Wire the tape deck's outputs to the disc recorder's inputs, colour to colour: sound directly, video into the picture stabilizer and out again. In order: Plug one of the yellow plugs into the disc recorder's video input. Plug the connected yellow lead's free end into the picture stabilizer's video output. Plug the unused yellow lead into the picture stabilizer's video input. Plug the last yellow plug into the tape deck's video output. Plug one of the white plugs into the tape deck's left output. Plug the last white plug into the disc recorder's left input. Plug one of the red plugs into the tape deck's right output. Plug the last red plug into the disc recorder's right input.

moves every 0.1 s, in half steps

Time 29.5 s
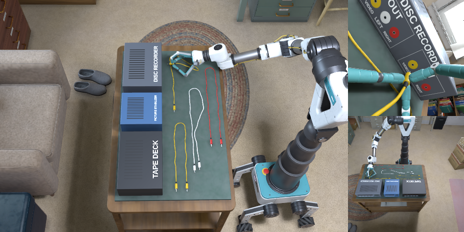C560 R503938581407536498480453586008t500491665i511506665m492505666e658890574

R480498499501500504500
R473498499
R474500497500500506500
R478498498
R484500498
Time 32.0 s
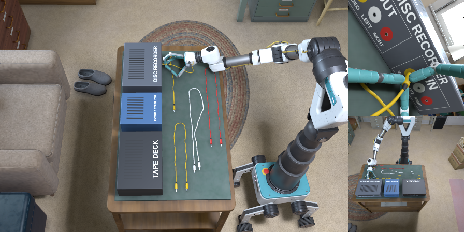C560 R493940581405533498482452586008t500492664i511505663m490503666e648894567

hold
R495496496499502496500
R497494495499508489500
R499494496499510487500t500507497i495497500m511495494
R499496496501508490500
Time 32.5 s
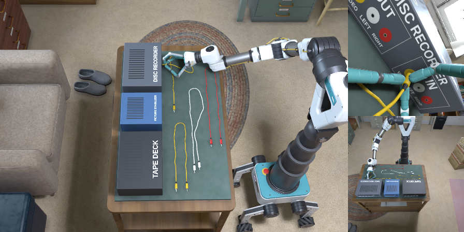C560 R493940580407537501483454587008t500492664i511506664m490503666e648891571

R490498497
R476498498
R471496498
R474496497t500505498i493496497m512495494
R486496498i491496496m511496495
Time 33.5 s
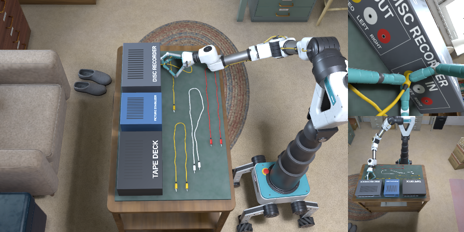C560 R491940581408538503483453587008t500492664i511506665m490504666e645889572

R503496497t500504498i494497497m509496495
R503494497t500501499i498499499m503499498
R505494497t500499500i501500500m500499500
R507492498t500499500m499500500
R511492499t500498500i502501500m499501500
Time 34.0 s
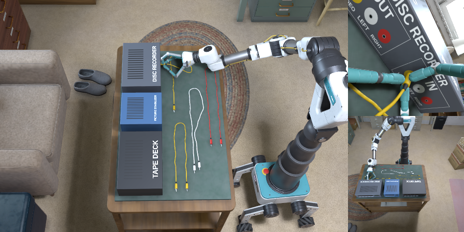C560 R491939581408538503483454587011t500491664i512506665m488504667e645888573

R517490498t500498500i503502500m499501499
R530490498t500497500m499501499
R540486498501500498500i500501500m499501499
R544472499500500494500t500497501i499500501m498502500e528448557
R542454499501498488500t500497502i500500502e513402589
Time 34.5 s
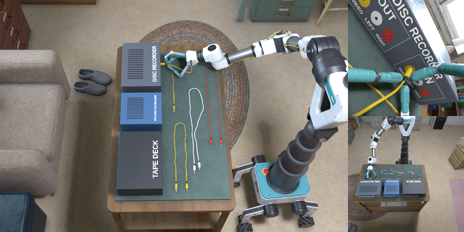C560 R497937581408540503482454587017t500486665i514507665m485507667e651885577

R538434492502494478500t500497502i501501502m499502501e489342617
R538422483505488468500t500497502e470302618
R536436468511474466500e455298598
R533458453517458467500e451324565
R528478450518452474500e457368538
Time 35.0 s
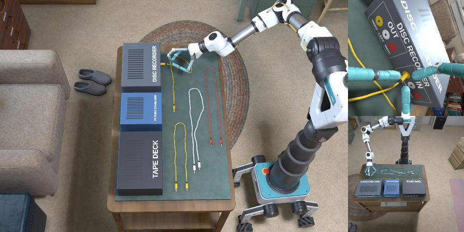C560 R504926574418557492460454579021t500483667i515508667m485508667e645851598

R520484456514454481500e461402521
R517488459512458485500e470430511
R512488462512462487500
R513492460512462487500
R514494458514460487500m500501500
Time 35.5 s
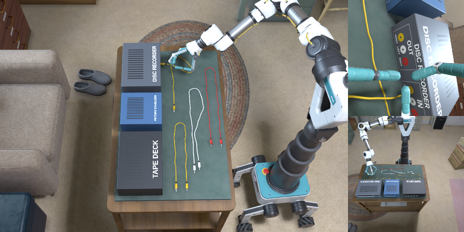C560 R506925565429567476435453560021t500483667i515508667m485508667e639836601

R513494452514458485500
R515494438515450483500
R514492425518442480500
R515490415518434478500
R513490412521432477500
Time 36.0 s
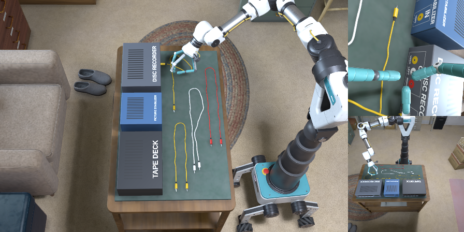C560 R509925552450578462413457526021t500483667i515508667m485509667e631832599

R513490412521430477500
R513494414520432479500
R512502416520432479500
R512512416520434479500
R510518424520438481500
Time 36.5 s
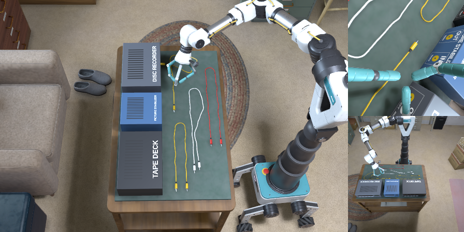C560 R514927535483589457407471477021t500483667i515508667m485509667e614836590

R508524432517446482500
R508522448514458485500e432512444
R507518460511468491500
R504508476
R504504486503490497500
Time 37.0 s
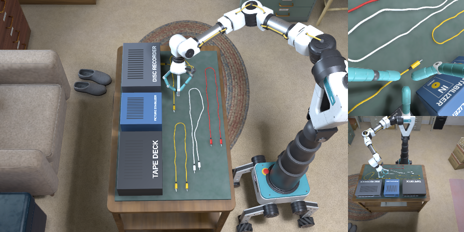C560 R516931526500593462415481452021t500483667i515508667m485509667e601839580

hold
hold
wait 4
R504498499
hold
hold
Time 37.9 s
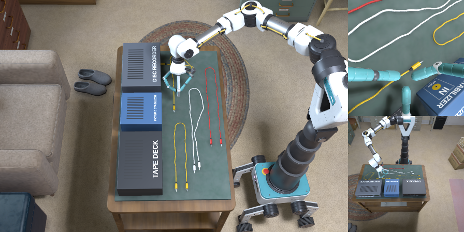C560 R516931526502593463415482451021t500483667i515508667m485509667e600839579

R502498499
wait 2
R499510487
R494522476500502500500
R489544458500504500500
R484556446
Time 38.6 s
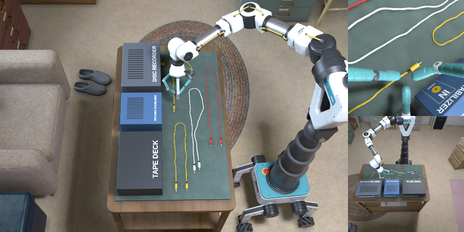C560 R515935523501593462414482452021t500483667i515508667m485509667e599841577

R483564441501504502500
R485562448501504502500
R491554464
R494546478500502500500
R499538489
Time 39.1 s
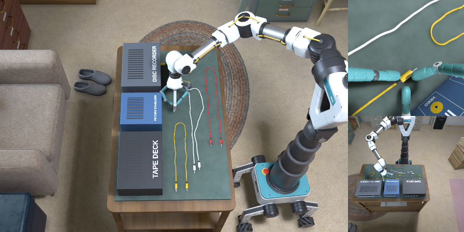C560 R512947515500593463413482454021t500483667i515508667m485509667e594848570

R502532494
R503522497t500503499i497498499m503498499
R504516495t500502500i498499501m502499500
Rt500504501i497498502m504498501
R506514493t500503501m503498501
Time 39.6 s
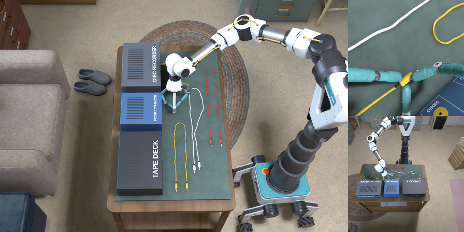C560 R511950514499593462413481454017t500486667i514508665m487507667e593850568

hold
Rt500499501
Rt500499500
hold
Ri498499503m500500501
hold
Ri501501503
Rt500502499i498499502m503499499
Rt500505497i495498500m506497497
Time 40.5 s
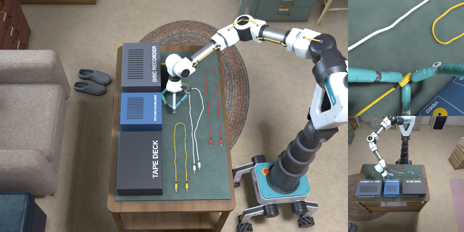C560 R511951513499593462413481454014t500487666i513507664m490506666e593850568

Rt500506497i493496499m508495496
R507502498t500505498i495497501m506496498
R507484498t500502499i499499503m504497499
R507464498i502501505e503480513
R505442497t500502499m504496497e504470518
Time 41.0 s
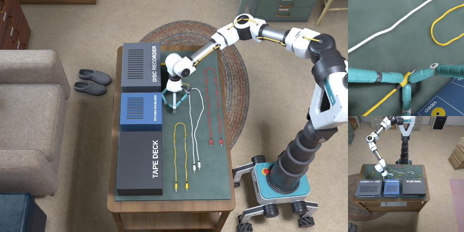C560 R511948513500593463413481454010t500488666i510506665m491506667e594849568

R504430495500506500500i500501501
R503428490499514502500t500502500m503496498
R502440484498528501500
R498450477497542503500
R498460470495556505500i500499500
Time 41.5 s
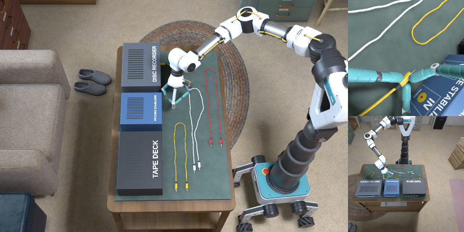C560 R510936511492592463407480469011t500488667i510506665m491506667e596844574

R495464464494566507500
R496466460492572506500
R495464457492574506500
R496464455492574506500i500501500m502496498e515504512
R496464455492576506500
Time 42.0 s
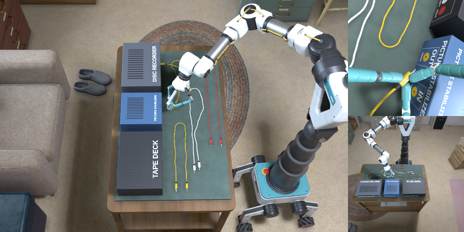C560 R507930504471590468405476518011t500488667i510506665m490506667e601844579

R496464455494576507500i499500500
R494464453492576506500i500499500
R492464452494576507500
R492464452494578507500
R490464454494576509500
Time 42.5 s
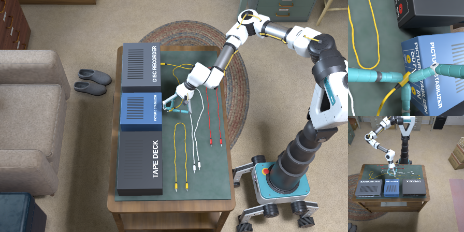C560 R504923496455588485428474565011t500488667i511506665m490505667e599849575

R489468456494572509500e465530447
R477480463494558507500
R455498473497540503500
R446516483499524502500
R451526491499512502500
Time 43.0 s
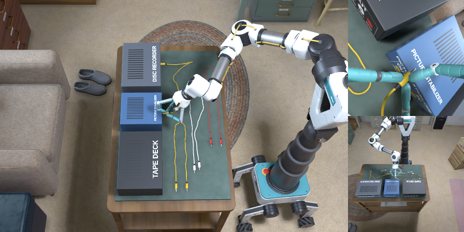C560 R498921491449586498454474585011t500488667i511506665m490505667e592854563

R466528495
R482528499
R494522500
hold
R502506499
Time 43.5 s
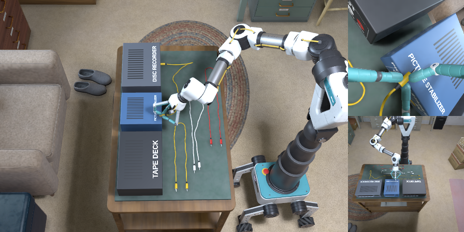C560 R493926491448586499456474586011t500488667i511506664m490505667e590857560

Ri499500500m503495497
Rt500503499i498500500m504495497
Rt500504499i498499500
R502506499501500502500t500503499m503496498
R503508497500500515500t500501500i499500500m501499499
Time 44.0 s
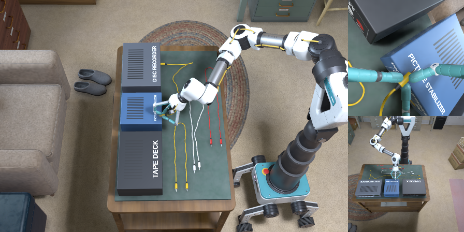C560 R493926491448585499456474586010t500488667i511506664m491505667e591857560

R504512493500500529500t500499500i501500500m499500500
R506514493500500539500t500498500i502501500m499500500e538538521
R506516491499500541500t500497500m498500501e538540519
R506512491499498535500
R508508492499498525500t500502501i504502505
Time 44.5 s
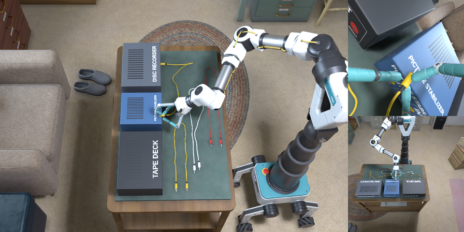C560 R492926490428570499464464586017t500485667i514508663m488507667e596863563

R505506495500500516500t500504501
R505504497501500513500t500504501i503501504
R503502497500500508500t500500499i498499500m502499499
Rt500501497i494497498m505497497
hold
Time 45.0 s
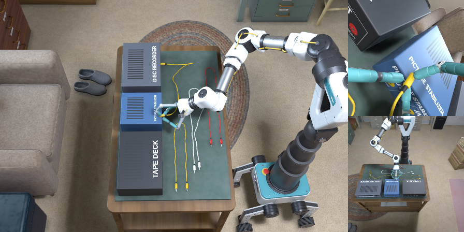C560 R492926489424565499466462586015t500489665i517510666m490505666e599866563

R504498499499500502500t500502499
R506490500500500506500i495497499m503499499
R510478501501500511500t500502499i494497498m504499498
R523474500500500516500t500503499i493496498m506497498
R539476500499500520500t500504498i494496497m506497497
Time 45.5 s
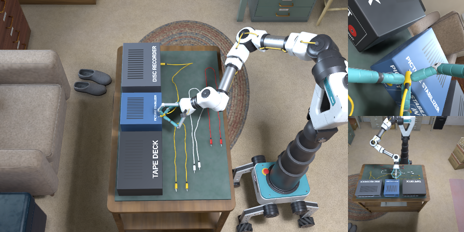C560 R493923490420560499469460586008t500491665i513507666m493504666e600867564

R564496501499500527500t500505498i494496497m507496497e548524528
R581518501499500533500i493496497e568548525
R569556504499500535500t500505498m507496496e586578505
R545584504500500531500t500506498i491495496m508495496e594600482
R522590504499500525500t500507497i490495495m509495495e585594469
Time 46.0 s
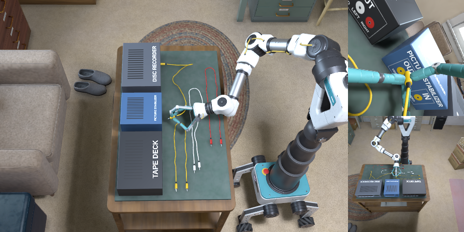C560 R504930490409542498478455586006t500493665i513507666m494503665e614878567

R512578503501500519500m508495496e567574468
R508548502t500505498i492496496m507496497e543544481
Re523522492
hold
hold
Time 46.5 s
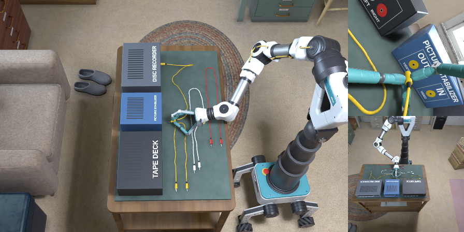C560 R505938491407536499481453586006t500493665i513507667m494504666e622888562

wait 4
R501496498
hold
hold
hold
R494496498501506502500
R488496499501510502500e503520474
R482496497503516505500e503530459
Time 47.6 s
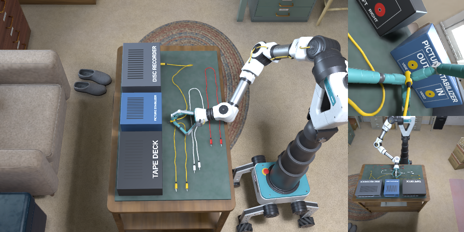C560 R504938491407535500482453586006t500493665i513507667m494504666e622889560

R480496499503518505500e505534452
R480496499503520505500e504534449
R482496499503518505500e505530452
R484498498e506524462
R486498498e507518475
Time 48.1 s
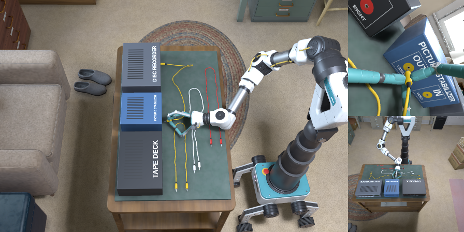C560 R499938492406533512495451587006t500493665i513507667m494504666e623896551

R488496499
R490498499
R490496499
R490496497
hold
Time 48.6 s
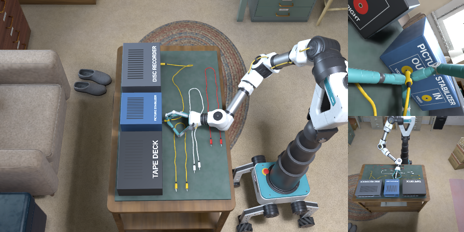C560 R497938492406532513496451587006t500493665i512507667m494504666e623897548

hold
Rt500506497i491494495m509495495
Rt500507497i490494494
Rt500508496i488493493m511494494
hold
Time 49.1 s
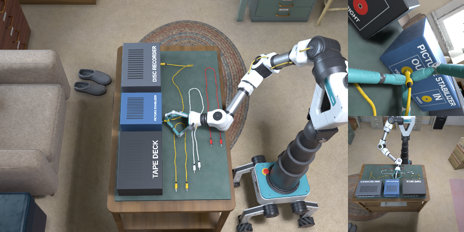C560 R497938492406532513495451587005t500494665i512507667m494504666e623897548

R498502499
R496508499
R496512499
R494514498
R492510498
